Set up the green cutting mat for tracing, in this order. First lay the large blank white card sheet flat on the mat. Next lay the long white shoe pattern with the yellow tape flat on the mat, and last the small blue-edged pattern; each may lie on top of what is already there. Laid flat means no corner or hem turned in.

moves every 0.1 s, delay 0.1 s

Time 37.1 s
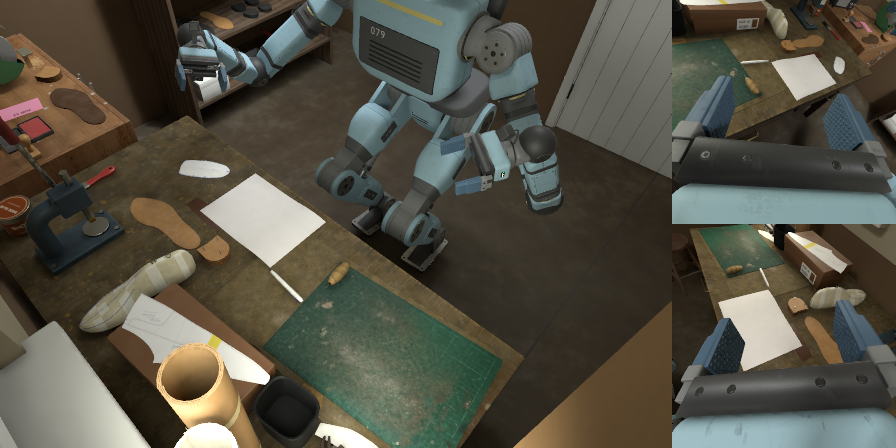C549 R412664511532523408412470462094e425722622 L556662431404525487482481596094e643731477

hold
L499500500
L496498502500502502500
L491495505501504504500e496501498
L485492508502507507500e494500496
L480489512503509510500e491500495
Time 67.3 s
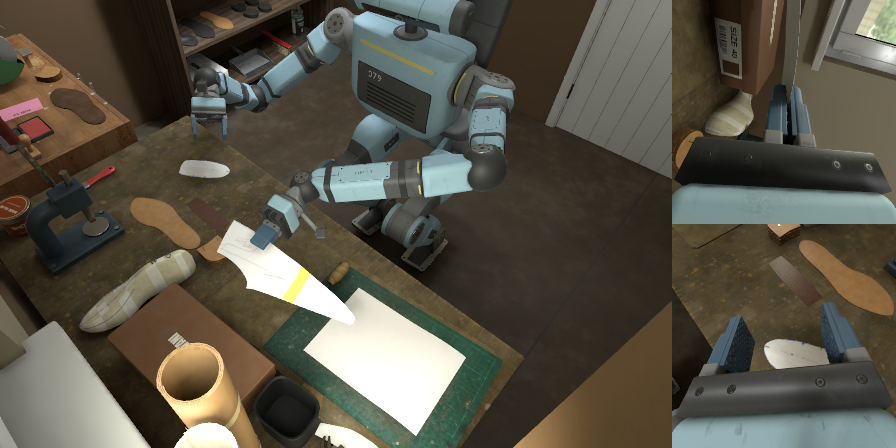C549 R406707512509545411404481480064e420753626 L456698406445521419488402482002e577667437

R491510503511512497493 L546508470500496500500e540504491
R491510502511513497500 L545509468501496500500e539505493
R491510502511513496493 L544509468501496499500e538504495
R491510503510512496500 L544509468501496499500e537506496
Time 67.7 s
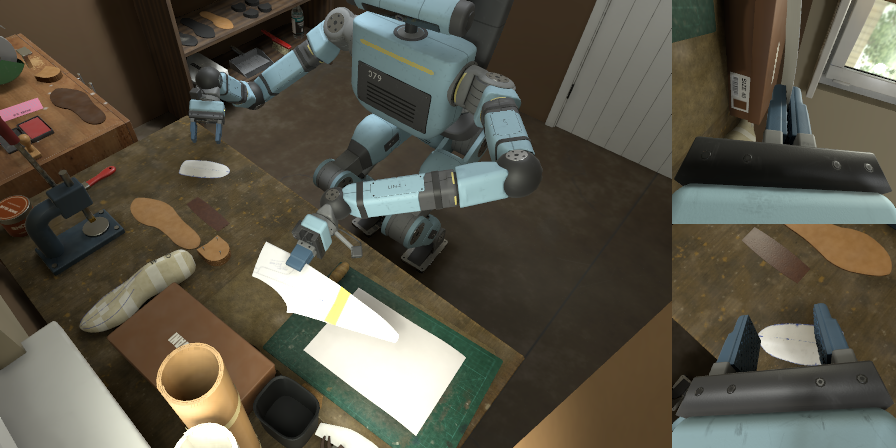C549 R402712513496559420401488497050e417749626 L476702393451522416489403481002e594668434

R492510502510512496493 L544509469501496500500e537505498
R492510502510513495500 L544511469501496500500e535507499
R492510503510513495494 L541515470502497499500e532507500
R492509503510512495500 L533527476505498497500
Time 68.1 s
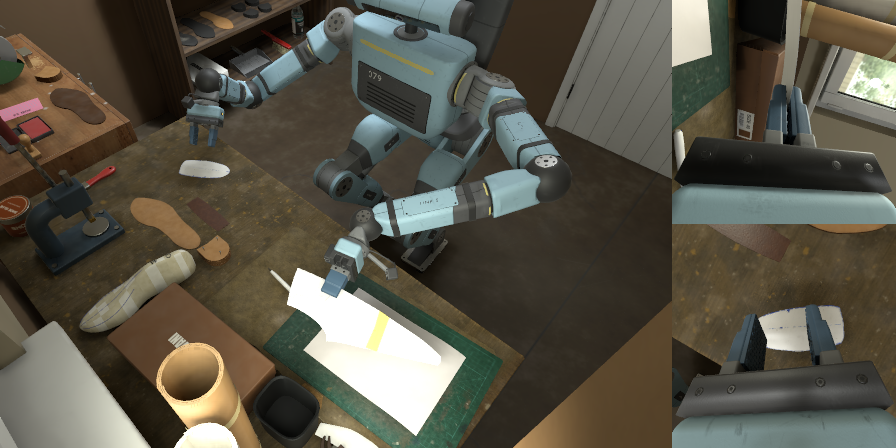C549 R398716514486571431401495514037e416747623 L496707379456524414489403479002e610670432

R492510503510512495494 L525539483508499496500
R492510502509512495500 L514543491509499495500
R493508502508512495497e500498489 L505539497509500496500e496507498
R495506502506509496500 L500531500508500497500
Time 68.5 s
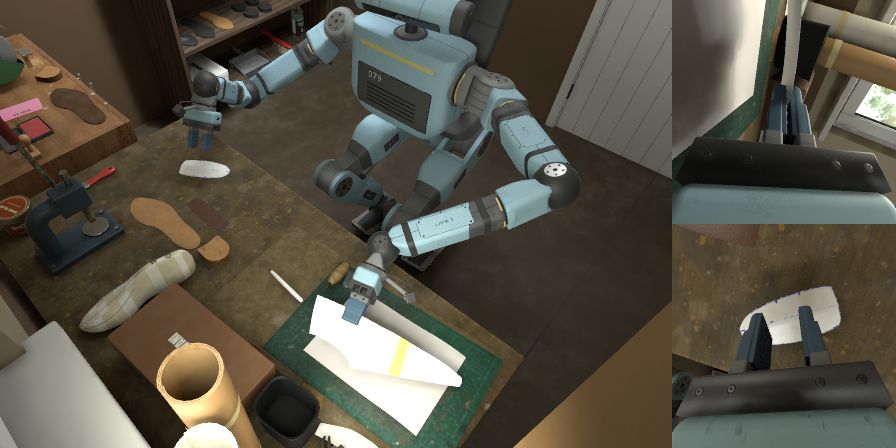C549 R394720515480581445405499532028e415744620 L505723373459537417484407467002e617675432

R497504502504506498500 L499524501506501497531
R499502501502503499500 L500513501
R500500500
L500500500
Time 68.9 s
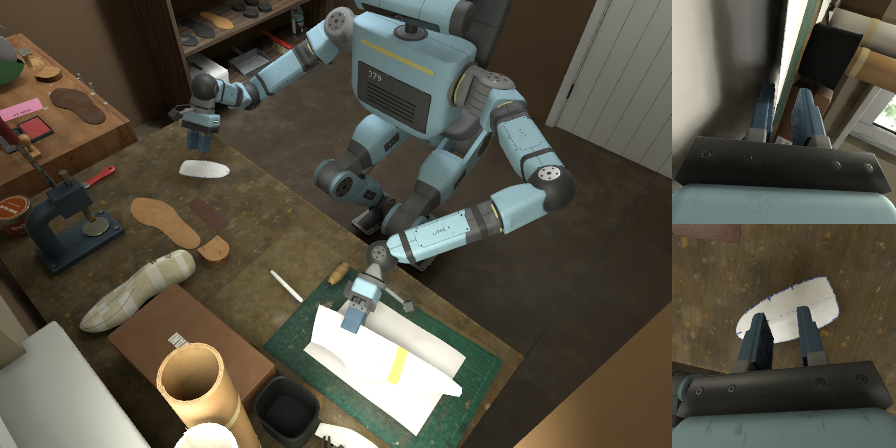C549 R393722516479585451408500539028e415744617 L505731373459543420480410461031e615677432

L500500500501500500500
L500501501503500499500
R500500500 L501500501505500497500
L501501502509500495500
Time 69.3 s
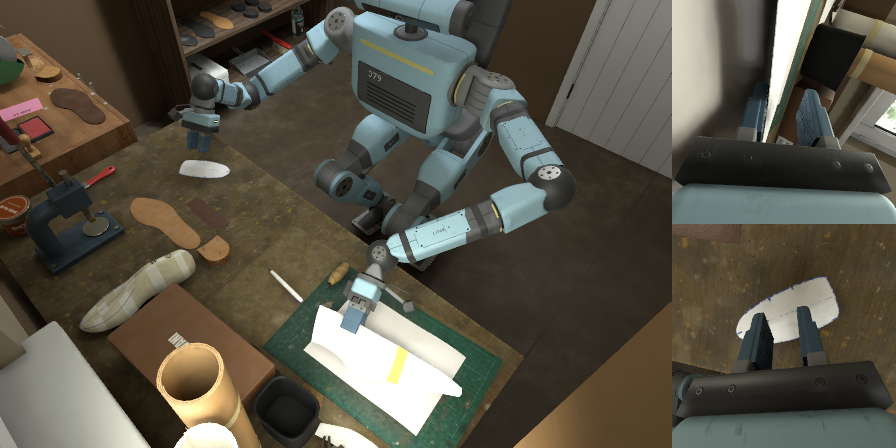C549 R393722516479585451408500539028e415744617 L505732373460546421479411459033e615677432

L502502502512500494500
L502502503514500493500
L503502506515500492500e493484502
L507501516514500493500
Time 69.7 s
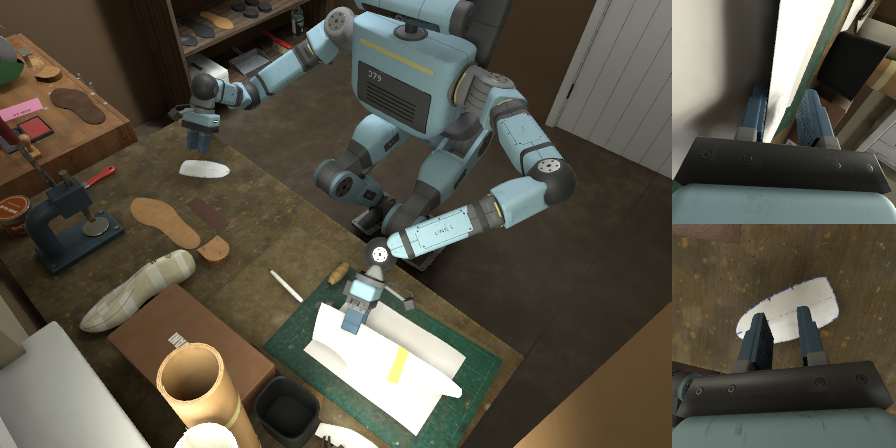C549 R393722516479585451408500539028e415744617 L506732374465564431471423443033e614673432

L512501526512500494500
L514502525509500495500
L510501519506500497500
L505501511
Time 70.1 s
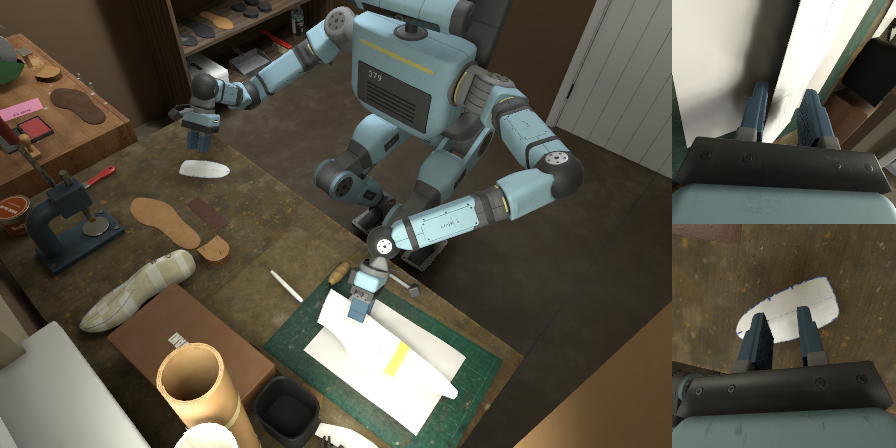C549 R393722516479585451408500539028e415743617 L510733384471576443465436432033e616668433

hold
hold
hold
hold
R499508497501500500500 L501491502
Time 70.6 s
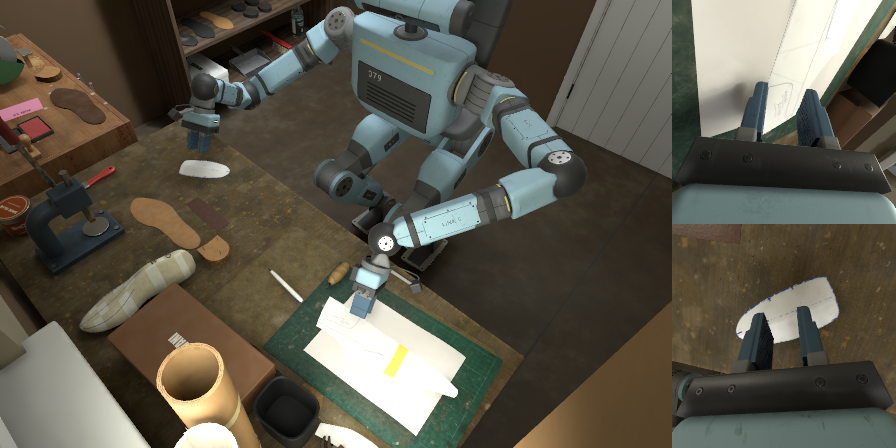C549 R393722516479585451408500539028e415743617 L511733386471577444465437431033e618668433

R497518493 L502482505500500500504
R496529491 L501473513500501500500e507486504
R496535490501500499500 L498469521500503500503
R497531493 L494474532499505500500
